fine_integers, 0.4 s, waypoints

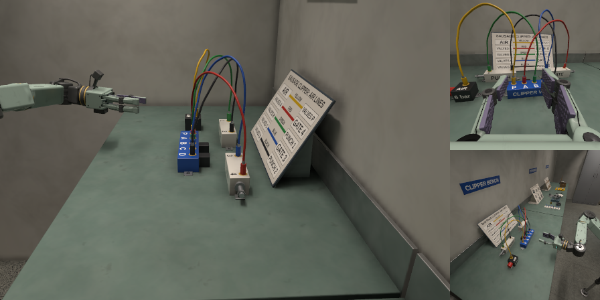R 755 47 153, 98 -18 -8, -18 -98 2, 60. Base. Camera 934 -1074 452, 8 92 -38, 100 -8 2
75522,4738,15287,22093,-1734,20288,6034,0,0,0

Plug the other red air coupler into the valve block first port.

done
